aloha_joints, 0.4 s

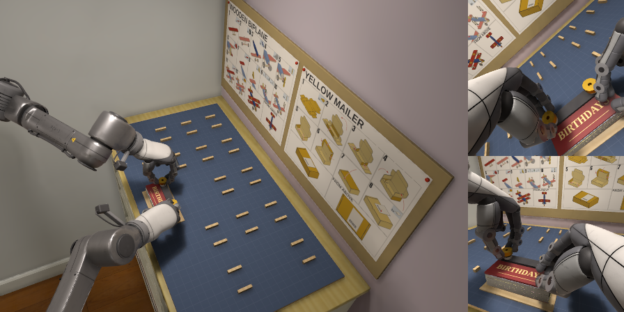R joints -8 2 -49 103 -35 -40 77, 465 84 63, 29 57 -76, 96 -15 25, 4, tips 17 40 134, 25 60 136, 7 61 136, -11 43 72. L joints 20 47 -57 122 9 -68 58, 514 176 74, 1 1 -100, -97 26 0, 17, tips 16 -34 133, 25 -67 135, 7 -67 135, -11 -44 68. Torso joints 898. Base. Camera 239 -478 868, 45 55 -70, 81 -58 7
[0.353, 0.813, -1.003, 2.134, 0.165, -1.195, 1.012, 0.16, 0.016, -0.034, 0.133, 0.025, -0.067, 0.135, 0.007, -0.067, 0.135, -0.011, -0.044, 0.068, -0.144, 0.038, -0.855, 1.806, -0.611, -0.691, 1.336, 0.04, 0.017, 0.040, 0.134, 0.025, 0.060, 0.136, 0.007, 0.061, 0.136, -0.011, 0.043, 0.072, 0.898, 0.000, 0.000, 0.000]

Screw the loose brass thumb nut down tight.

[0.713, 1.067, -1.304, 2.063, 0.895, -0.612, 0.141, 0.02, 0.016, -0.044, 0.131, 0.025, -0.061, 0.133, 0.007, -0.060, 0.133, -0.011, -0.045, 0.063, -0.143, 0.037, -0.854, 1.796, -0.607, -0.689, 1.337, 0.06, 0.017, 0.039, 0.135, 0.025, 0.060, 0.136, 0.007, 0.062, 0.137, -0.011, 0.043, 0.072, 0.898, 0.000, 0.000, 0.000]
